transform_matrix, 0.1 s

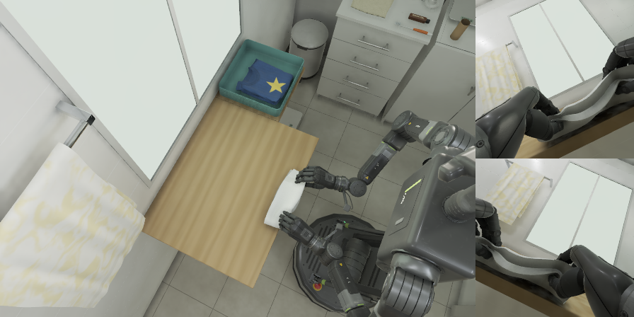R 372 -75 46, 78 32 -54, 57 2 82, 5, tips 17 43 121, 21 64 126, 4 62 125, -13 57 122, -28 58 109. L 368 75 45, 80 -26 -54, -57 -2 -82, 5, tips 15 -32 125, 21 -53 126, 2 -53 126, -13 -49 121, -27 -49 110. Base. Camera 329 426 1405, 22 -33 -92, -88 -47 -4
right matrix: -0.275 0.566 0.777 0.372 0.947 0.020 0.321 -0.075 0.167 0.824 -0.541 0.046; gripper: 0.005; thumb: 0.017 0.043 0.121; index: 0.021 0.064 0.126; middle: 0.004 0.062 0.125; ring: -0.013 0.057 0.122; little: -0.028 0.058 0.109
left matrix: -0.206 -0.567 0.798 0.368 -0.965 -0.019 -0.263 0.075 0.164 -0.824 -0.543 0.045; gripper: 0.005; thumb: 0.015 -0.032 0.125; index: 0.021 -0.053 0.126; middle: 0.002 -0.053 0.126; ring: -0.013 -0.049 0.121; little: -0.027 -0.049 0.110
base: 0.000 0.000 0.000

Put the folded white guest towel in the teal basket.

right matrix: -0.270 0.595 0.757 0.381 0.947 0.020 0.321 -0.074 0.176 0.804 -0.569 0.064; gripper: 0.000; thumb: 0.019 0.064 0.111; index: 0.020 0.044 0.119; middle: 0.005 0.054 0.121; ring: -0.012 0.057 0.121; little: -0.028 0.059 0.109
left matrix: -0.195 -0.596 0.779 0.376 -0.965 -0.027 -0.262 0.076 0.178 -0.803 -0.570 0.062; gripper: 0.000; thumb: 0.019 -0.070 0.109; index: 0.019 -0.030 0.116; middle: 0.004 -0.042 0.120; ring: -0.012 -0.046 0.120; little: -0.027 -0.049 0.109
